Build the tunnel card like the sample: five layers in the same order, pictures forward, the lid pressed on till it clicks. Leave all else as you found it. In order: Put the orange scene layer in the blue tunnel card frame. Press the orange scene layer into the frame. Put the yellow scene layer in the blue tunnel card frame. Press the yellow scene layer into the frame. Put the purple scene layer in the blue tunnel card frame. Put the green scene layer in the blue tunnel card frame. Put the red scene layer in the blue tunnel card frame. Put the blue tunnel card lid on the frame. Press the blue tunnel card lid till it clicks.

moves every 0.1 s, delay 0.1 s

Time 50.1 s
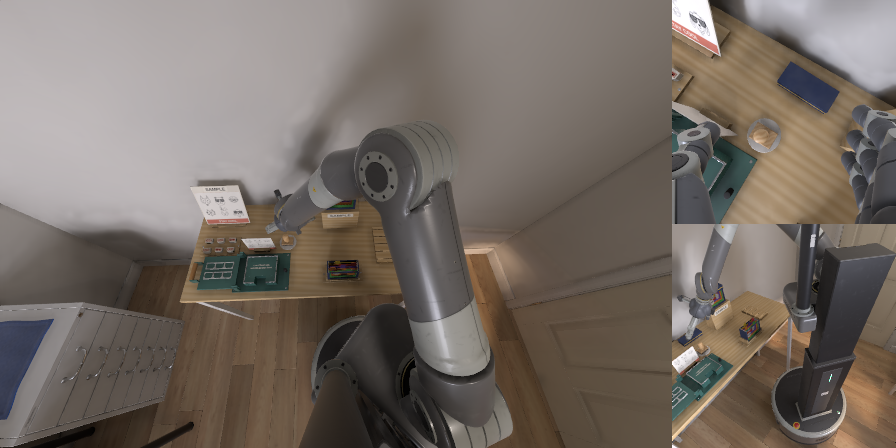C561 R454693364481588543591500542146t500415676i530583678m500584678r470583678e522555300 E540561

R495509532498517499500
R497514531499516499500
R496519528499516500500
R496524524499517500500
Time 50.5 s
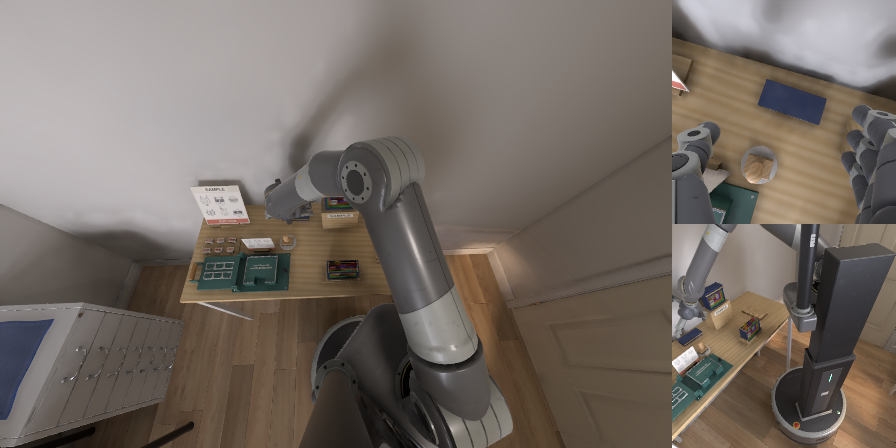C561 R453698376491590543598500521146t500415676i530583678m500584678r470583678e517567307 E540561

R498526521499516499500
R499524516499513499500
R499519510499510500500
R500510505
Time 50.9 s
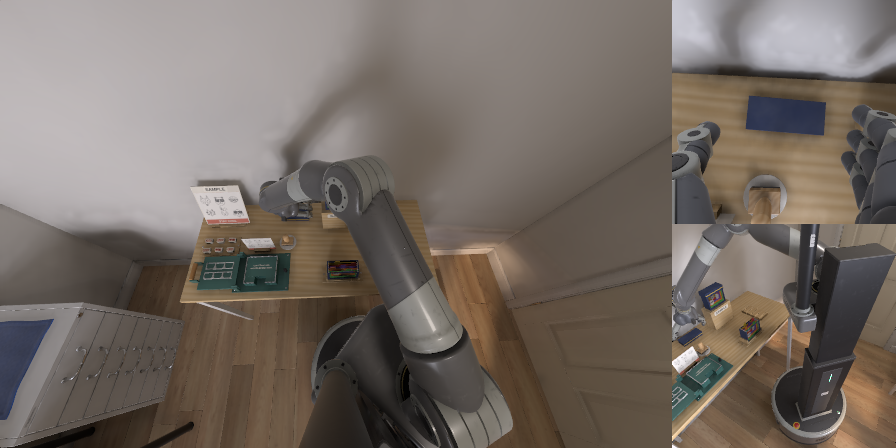C561 R452710384502591541600499499146t500415676i530583678m500584678r470583678e511580311 E540561

R500503501501501500500
hold
hold
R501511502494500500500
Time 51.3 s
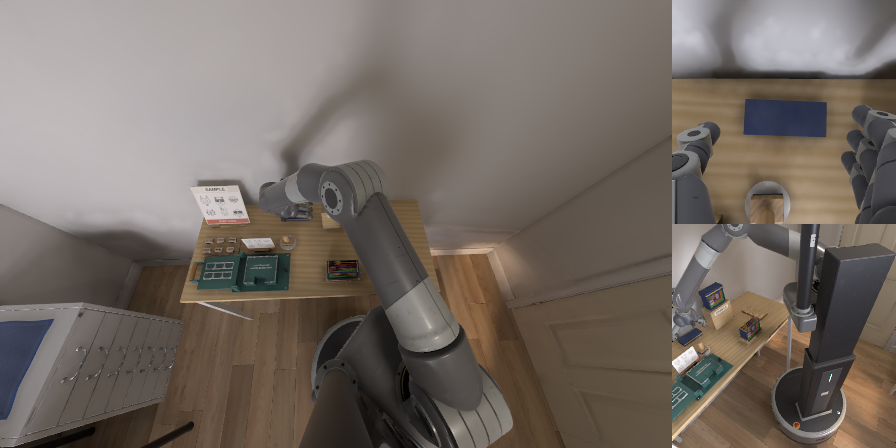C561 R452710384502591541600499499146t500415676i530583678m500584678r470583678e510581311 E540561

R502522504488500500500
R503528506486500500500
R502526505488499501500
R502523502493499501500
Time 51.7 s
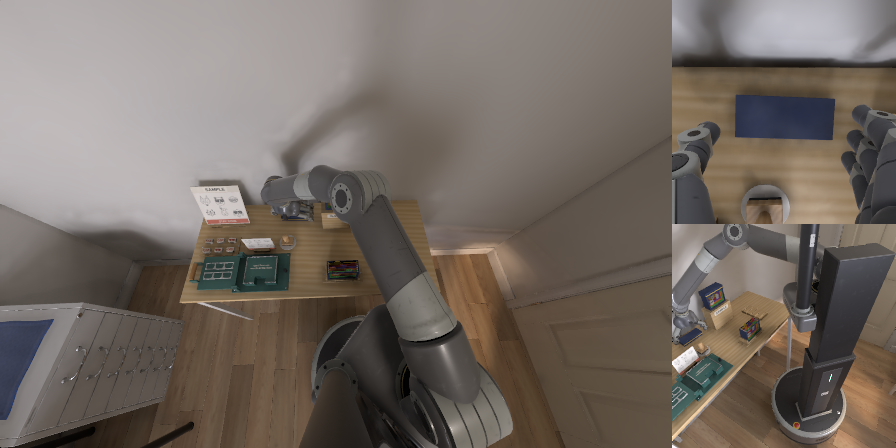C561 R453721385502597525600498499146t500415676i530583678m500584678r470583678e515597318 E540561

R502518501
R500510500
R500503499500500500500
hold
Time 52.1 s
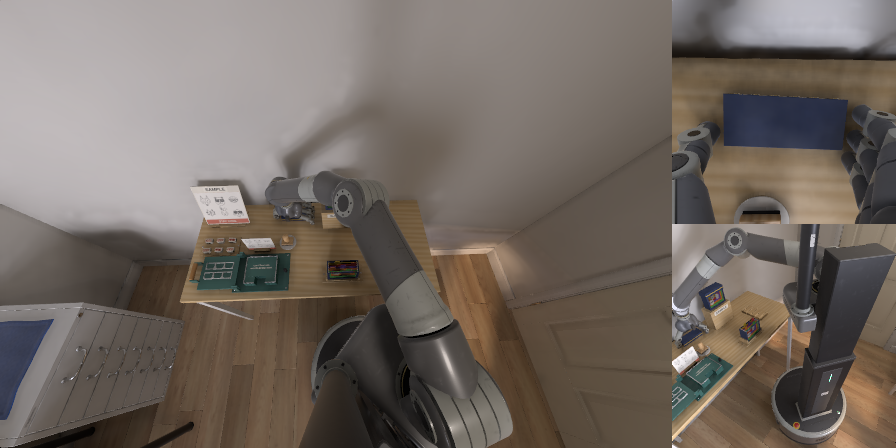C561 R453726385502597522600498500146t500415676i530583678m500584678r470583678e515602319 E540561

hold
Rt500504500i500497500m500496500r500496500
Rt500512500i500489500m500488500r500488500
R500500500i500489500m500488500r500489500
Rt500499500i500501500m500501500r500501500
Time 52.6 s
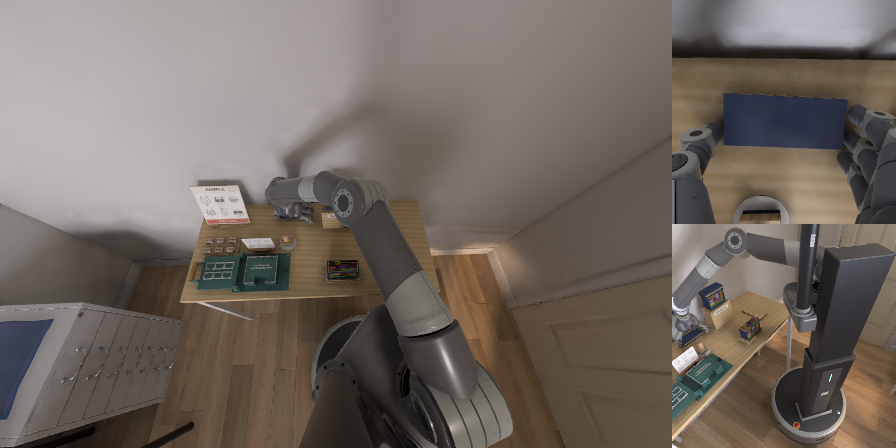C561 R453726385501597522600499500127t500423677i530574679m500574678r470573678e515602319 E540561

Rt500502501i500502500m500501501r500501501
Rt500509502i500497501m500496501r500497501
Rt500513502i500493501m500493501r500493501
Rt500511501m500494501r500493501
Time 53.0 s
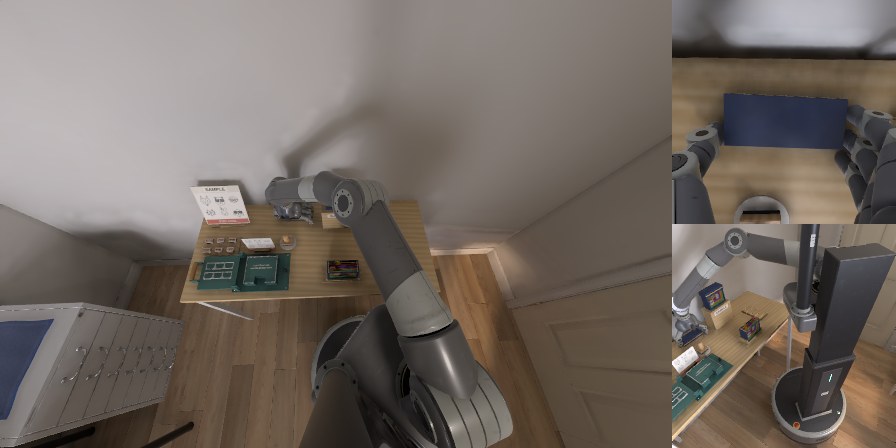C561 R453726385502597522600498500126t500426678i530575679m500575679r470573679e515602319 E540561

R500498500i500494501m500492501
R500489500i500493501r500497500
R500478500r500497500
R501465500t500510501i500493501m500491501
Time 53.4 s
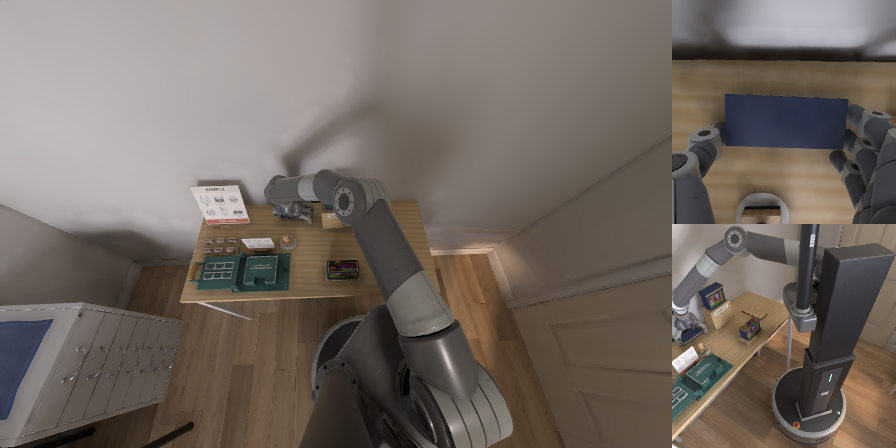C561 R453719385501597523600499500125t500427677i530575679m500574678r470568679e516598319 E540561

R501456499i500493501r500498500
R501449497
R503449493500499500500
R508456481e513457488
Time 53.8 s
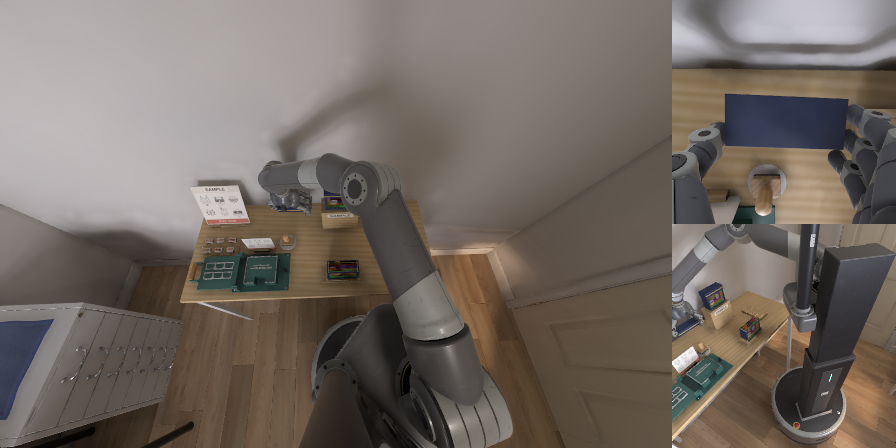C561 R453700384501597523600499500124t500427677i530575679m500574678r470567679e521583317 E540561

R514467467499499500500e515454484
R519481457
R522493453499499499500
R526499453
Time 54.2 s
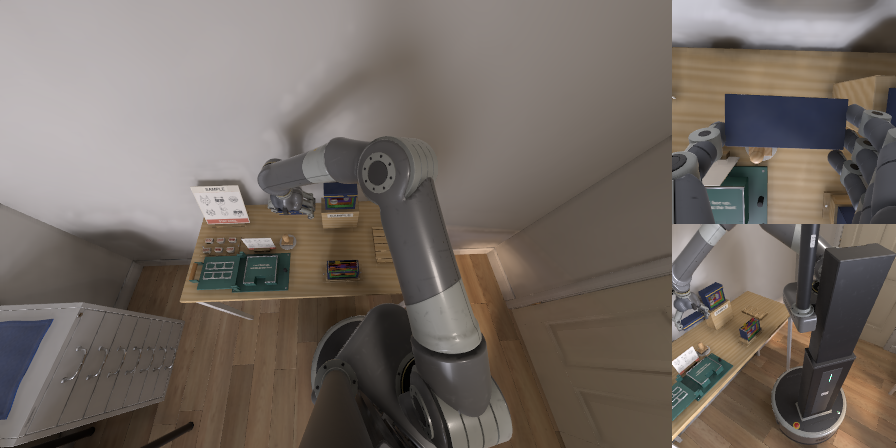C561 R461691367500597523600499502124t500427677i530575679m500574678r470567679e527564309 E540561

R530501456
R535502460499499500500
R540503465
R545503470
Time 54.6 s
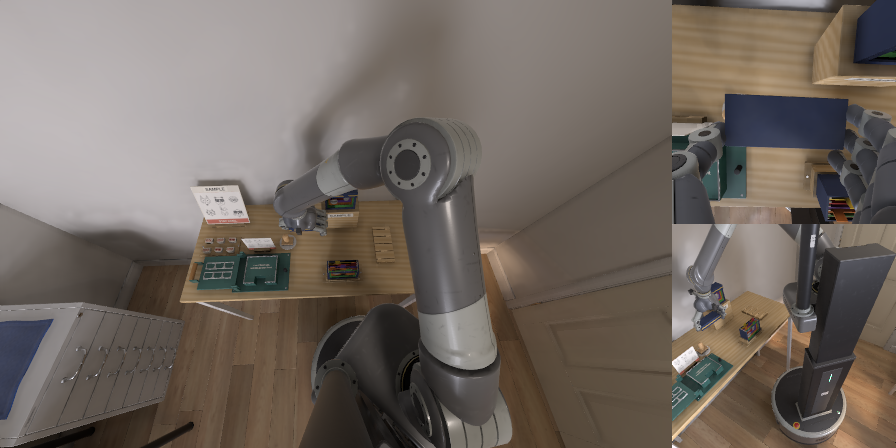C561 R478691348500597523600499503124t500427677i530575679m500574678r470566679e534551301 E540561

R547503475
R547503478499499499500
R546504482
R537503486
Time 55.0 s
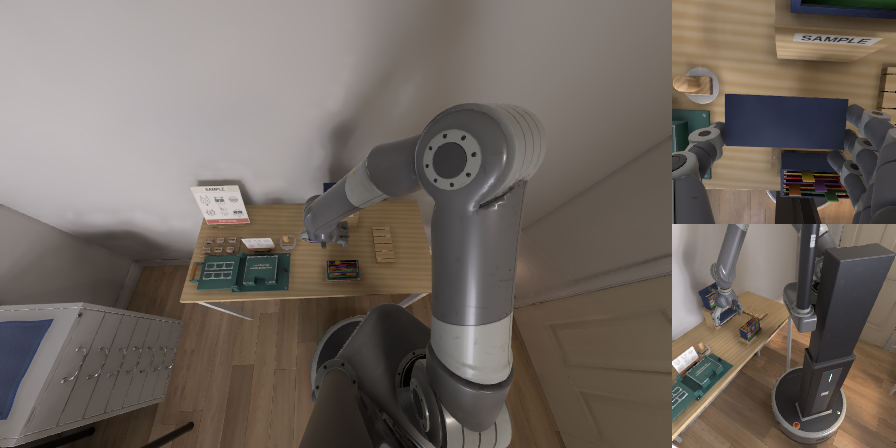C561 R499693339500597523600499504124t500427677i530575679m500574678r470567679e542543295 E540561

R525502490
R513501495
hold
hold
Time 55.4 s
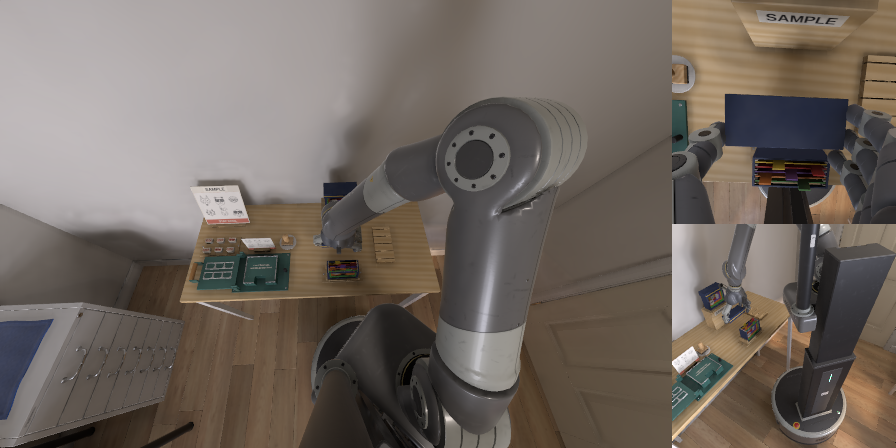C561 R504693337500597523600499504124t500427677i530575679m500574678r470566679e545541292 E540561

hold
R501501487499500500500e495496495
R503502475498500499500e492493491
R504501468497500498500
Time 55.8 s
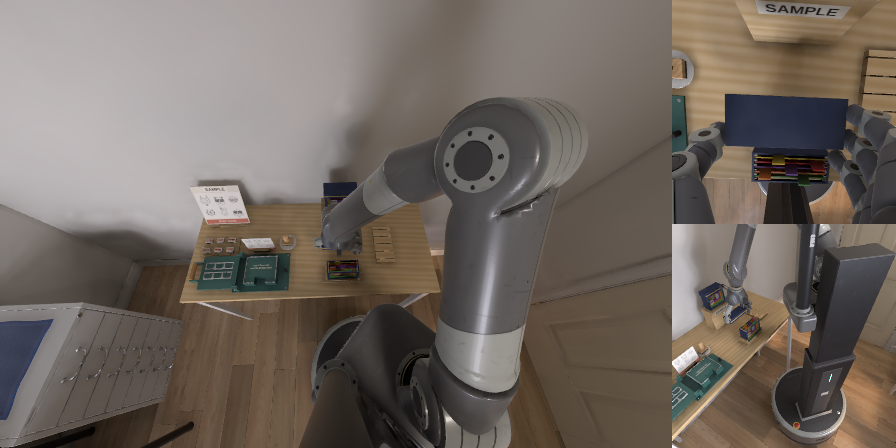C561 R505694330502598520600498504124t500427677i530575679m500574678r470567679e543539291 E540561

R504502465497500498500
R505504466497500499500
R504506470497500499500
R503511480
